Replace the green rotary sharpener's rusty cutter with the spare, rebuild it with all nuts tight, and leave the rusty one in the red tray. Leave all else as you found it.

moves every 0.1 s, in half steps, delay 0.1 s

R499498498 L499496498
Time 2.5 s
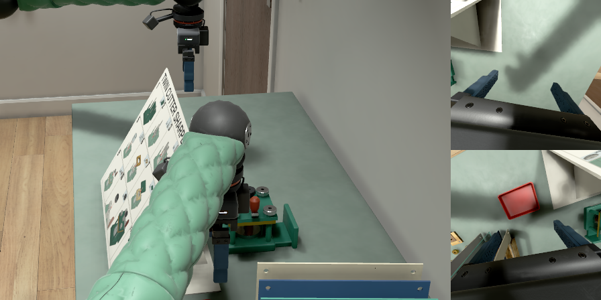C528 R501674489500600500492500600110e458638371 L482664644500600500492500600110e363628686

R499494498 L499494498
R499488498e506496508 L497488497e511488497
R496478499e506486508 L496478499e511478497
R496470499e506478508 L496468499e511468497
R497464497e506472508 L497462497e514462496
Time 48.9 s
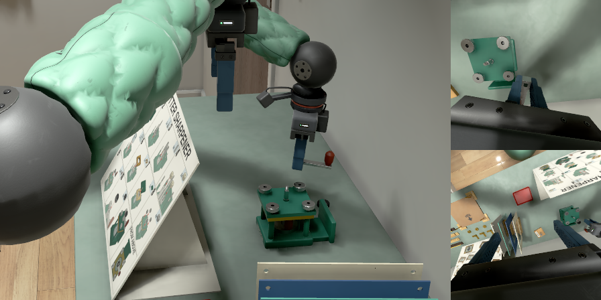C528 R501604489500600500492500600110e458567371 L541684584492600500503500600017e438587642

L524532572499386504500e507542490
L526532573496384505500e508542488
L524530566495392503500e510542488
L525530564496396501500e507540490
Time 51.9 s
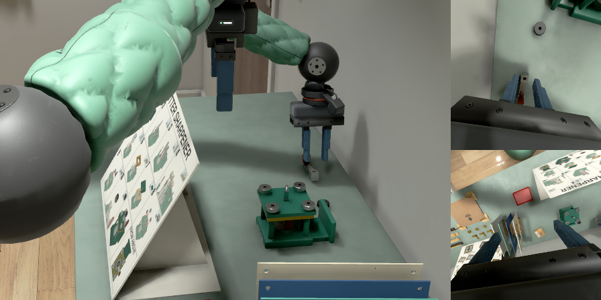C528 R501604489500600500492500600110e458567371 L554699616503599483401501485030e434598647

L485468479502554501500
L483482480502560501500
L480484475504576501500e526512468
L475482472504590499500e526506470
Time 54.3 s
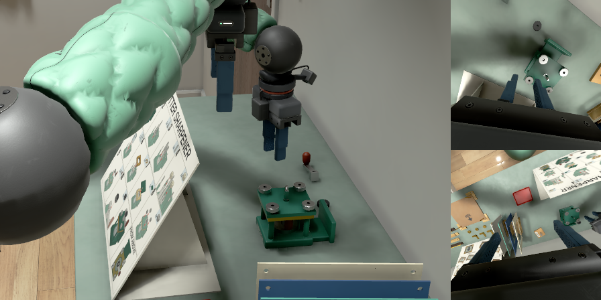C528 R501604489500600500492500600110e458568371 L528674576502600502545500411033e430583651

L483488474499570502500
L485494479499562502500
L487512481501552502500
L489528486501540502500
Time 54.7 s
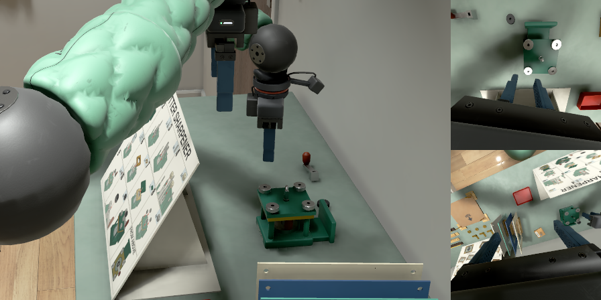C528 R501604489500600500492500600110e458568371 L524672571501600500489501401033e430583651

L492534491499524502500
L497530497e515518484
L496518499e515512484
Le512510487
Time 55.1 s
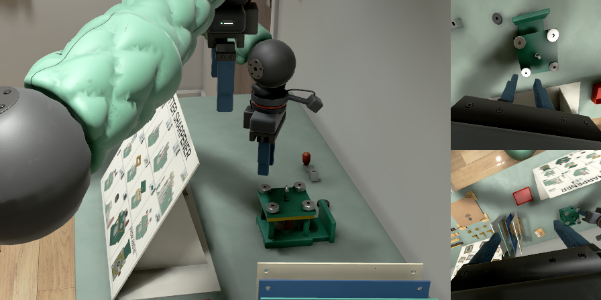C528 R501604489500600500492500600110e458568371 L523680569500600500474500403033e431586650

hold
hold
L499498498
hold
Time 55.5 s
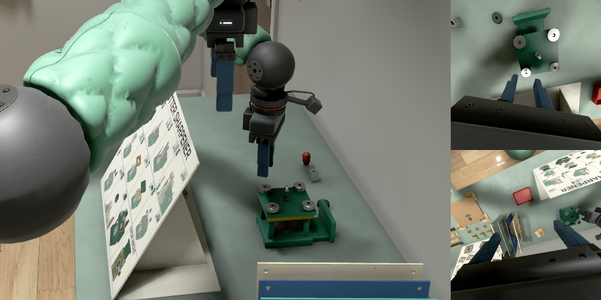C528 R501604489500600500492500600110e458567371 L523680569500600500474500403033e431586650

hold
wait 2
L498512499
L498528499
L498538499
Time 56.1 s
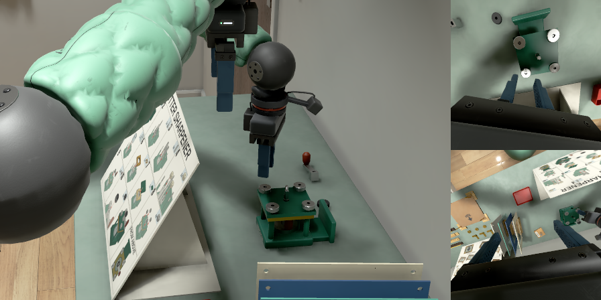C528 R501604489500600500492500600110e458567371 L523681569500600500474500403033e432587649

L499538498
L499532498
L498522499
L498510499
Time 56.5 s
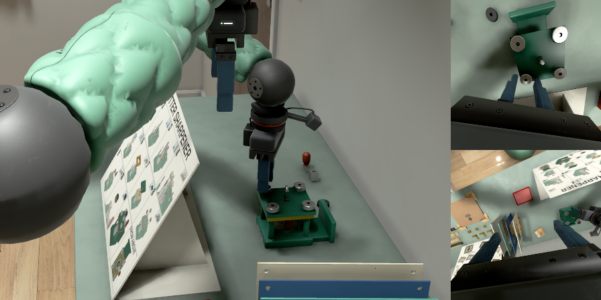C528 R501604489500600500492500600110e458567371 L523688569500600500474500403033e433591648

hold
hold
L496496499500500500485
hold
